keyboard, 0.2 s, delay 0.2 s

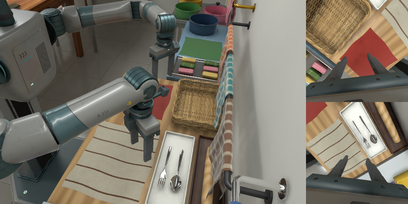R -21 616 464, 0 100 0, 54 0 -84, 69. L 64 654 915, 0 100 0, -79 0 -62, 79. Base. Camera 1616, 2 67 75, 100 -3 0

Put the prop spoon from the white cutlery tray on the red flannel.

R> d20 f13 w6 q6 x13 L> a13 f2 w28 e6 x12
